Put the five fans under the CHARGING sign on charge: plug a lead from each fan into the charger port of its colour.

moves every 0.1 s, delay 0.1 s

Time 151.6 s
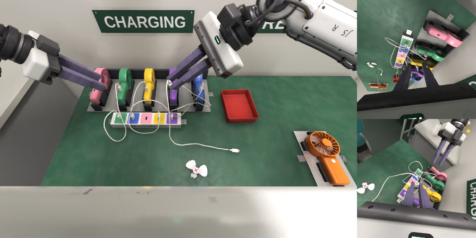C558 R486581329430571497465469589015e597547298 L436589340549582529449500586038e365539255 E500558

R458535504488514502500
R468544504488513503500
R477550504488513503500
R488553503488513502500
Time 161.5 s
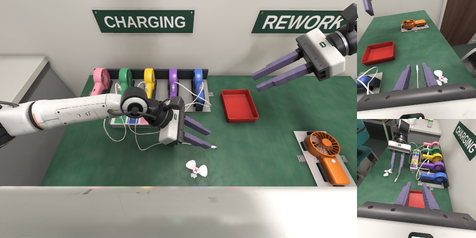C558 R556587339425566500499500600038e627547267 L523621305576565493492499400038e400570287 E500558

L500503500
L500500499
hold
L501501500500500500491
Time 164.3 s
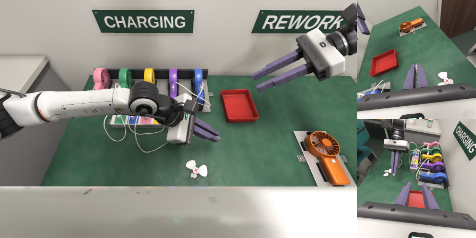C558 R556587339425566500499500600038e627547267 L527607306570571503482522404007e405558295 E500558

L470454514519509509500
L458467520519509510500
L449480524519509511500
L444488525518509512500
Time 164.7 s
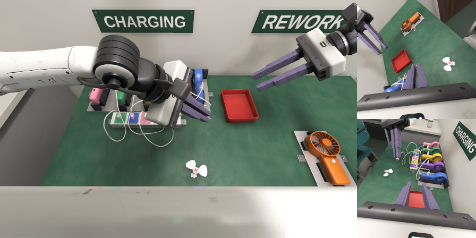C558 R556587339425566500499500600038e627547267 L512590313560578517466545418007e394543293 E500558

L443493526517509512500
L443496526516509513500
L442497527516510514500e473487473
L442499526516510515500e474487472
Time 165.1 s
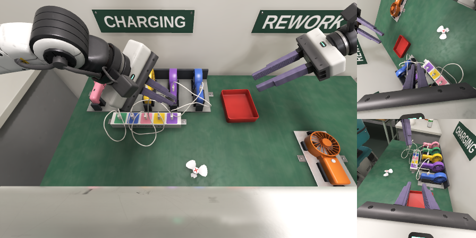C558 R556587339425566500499500600038e627547267 L490587323550582529448555434007e383539284 E500558

L442501526515510516500
L442501526514510516500
L442500527514509517500
L442501527513509517500
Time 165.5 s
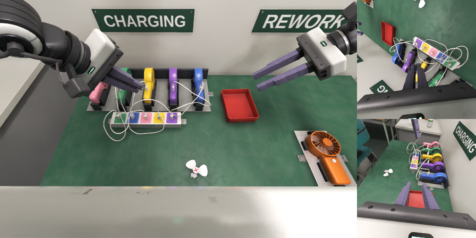C558 R556586339425566500499500600038e627547267 L464586334537584541427553457007e373535271 E500558

L442502526512510518500
L441503526512510518500
L442505525511510519500
L444510524510509519500e493499484
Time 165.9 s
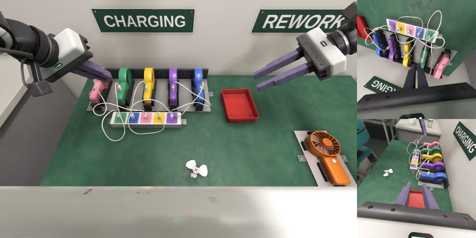C558 R556586339425566500499500600038e627547267 L435587346520582553408535480007e366535258 E500558

L448518523510509520500
L462532517509509519500
L477544510507507518500
L490538505505505512500
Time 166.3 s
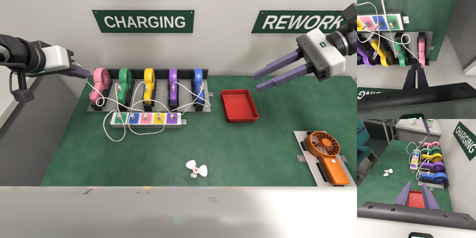C558 R556587339425566500499500600038e627547267 L415599354504578562400508496007e365538255 E500558

L498526501502502505500
L500513499
L501504500500500500500
hold
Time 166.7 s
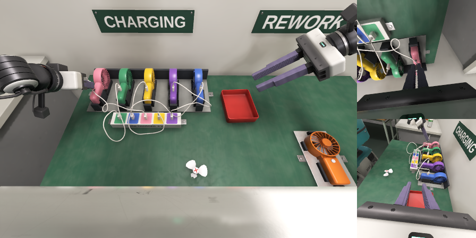C558 R556587339425566500499500600038e627547267 L413608355500577564400501499007e366540256 E500558

hold
L500503498
L499506498500500501500
L499506498
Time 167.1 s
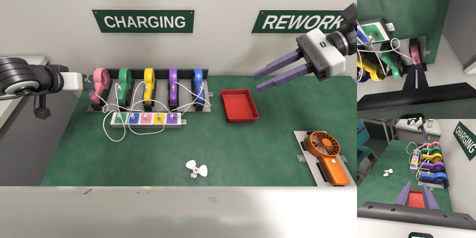C558 R556587339425566500499500600038e627547267 L413610355500577564400500499007e366541256 E500558

L500505499
L500505500
L500507500
L500509500
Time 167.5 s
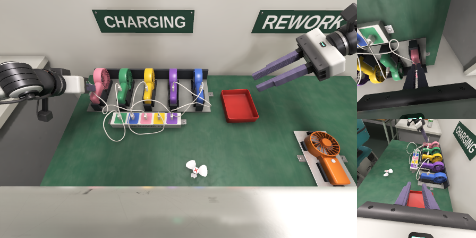C558 R556587339425566500499500600038e627547267 L413612355499576565400500499007e366541256 E500558

L500511499
L500511499
hold
hold
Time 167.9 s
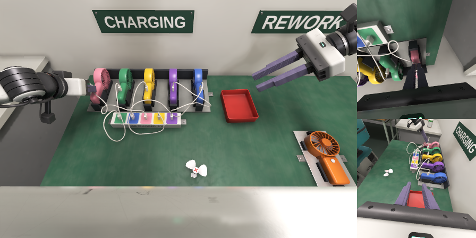C558 R556587339425566500499499600038e627547267 L413613355499575566400499499007e366542257 E500558

L500511499
L500513499
L500516499
L500519499
L500517499
hold
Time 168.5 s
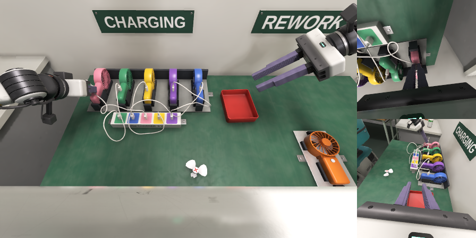C558 R556587339425566500499499600038e626547268 L413614356499575567400499499007e366543257 E500558

hold
L500513499
L500508499
L500504499
L500500499
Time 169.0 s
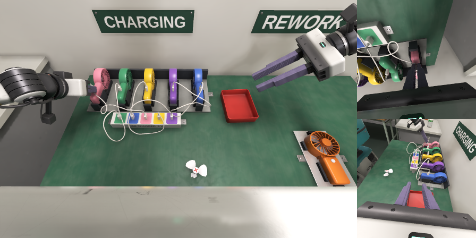C558 R556587339425566500499500600038e627547267 L413613355499576565400500499007e366542256 E500558

L500499499
hold
hold
L500499500500500500531
hold
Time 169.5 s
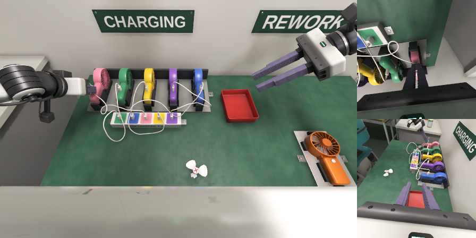C558 R556587339425566500499500600038e627547267 L413613354499577564400500499007e366542257 E500558

hold
hold
hold
L500500500
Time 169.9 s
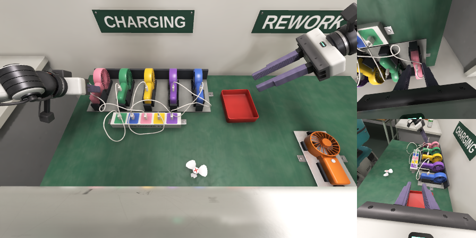C558 R556587339425566500499500600038e627547267 L413613354499577564400500499038e366542256 E500558

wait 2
L500494496
L500487491
L500476483
L500467476498500500500
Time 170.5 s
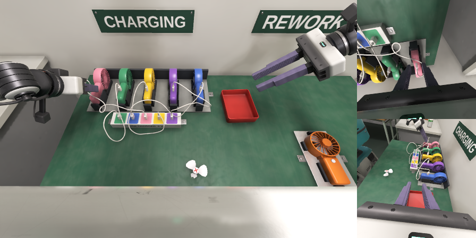C558 R556587339425566500499500600038e627547267 L413607350499577564400500499038e364540252 E500558

L500461473495500500500
L500459475492500500500
L500458483490500500500
L500458492490500500500
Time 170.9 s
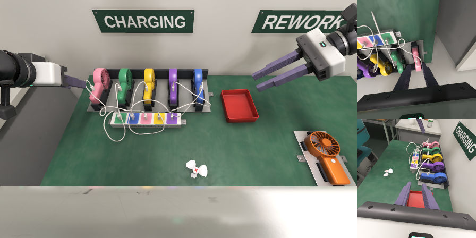C558 R556587339425566500499500600038e627547267 L413589340499583556400500499038e363535247 E500558

L500467497493500500500e504489511
L501479499496500500500e503491508
L500491500498500500500
hold
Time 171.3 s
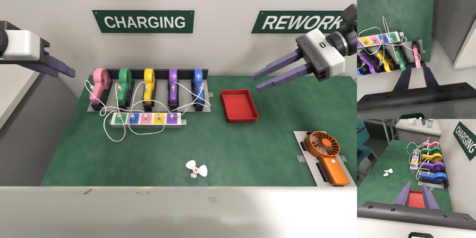C558 R556587339425566500499500600038e627547267 L414579339500587550400500499038e364532251 E500558

hold
L500500500
hold
hold
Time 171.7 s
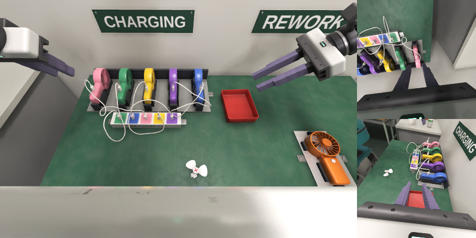C558 R556587339425566500499500600038e627547267 L413579339500587550400500499038e364532251 E500558

hold
hold
hold
hold
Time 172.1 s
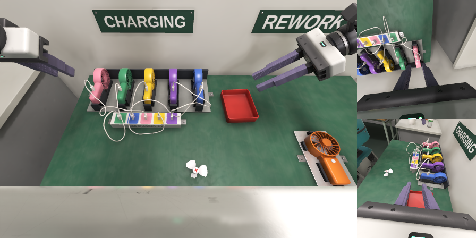C558 R556587339425566500499500600038e627547267 L413579339499587550400500499038e364532251 E500558

done
